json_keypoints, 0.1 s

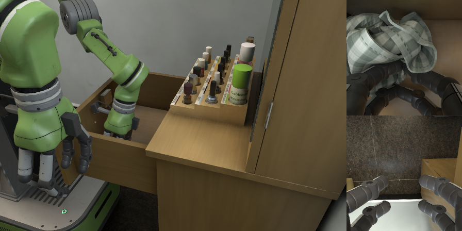R 453 -361 212, 0 0 -100, 0 100 0, 37, tips 19 -27 147, 18 27 147, -18 26 147, -18 -27 146. L 388 -103 17, -20 -18 -96, -2 98 -18, 0, tips 18 4 147, 18 -9 147, -18 -9 147, -18 -2 143. Base. Camera 725 -612 564, -24 78 -57, 95 30 1
{"right": {"points": [452.9, -360.9, 332.1, 452.7, -389.7, 212.1, 452.7, -332.4, 212.1], "thumb": [18.7, -26.8, 146.6], "index": [18.4, 26.6, 146.8], "middle": [-18.4, 26.2, 146.7], "ring": [-18.4, -26.7, 146.5]}, "left": {"points": [412.1, -81.3, 133.0, 387.7, -93.1, 15.7, 388.2, -112.7, 19.2], "thumb": [17.7, 4.0, 147.5], "index": [18.4, -8.8, 147.0], "middle": [-18.4, -9.3, 146.8], "ring": [-18.4, -2.0, 142.6]}, "base": [0.0, 0.0, 0.000]}

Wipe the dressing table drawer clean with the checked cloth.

{"right": {"points": [453.5, -361.2, 331.3, 453.1, -390.1, 211.3, 453.1, -332.6, 211.2], "thumb": [18.7, -27.2, 146.7], "index": [18.4, 26.6, 146.9], "middle": [-18.4, 25.8, 146.2], "ring": [-18.4, -26.8, 146.4]}, "left": {"points": [408.7, -82.3, 118.3, 361.0, -90.1, 8.1, 361.6, -109.8, 11.0], "thumb": [18.4, -30.5, 123.4], "index": [18.4, 34.7, 112.9], "middle": [-18.4, 35.8, 112.6], "ring": [-18.4, -40.6, 112.8]}, "base": [0.1, 0.0, 0.000]}
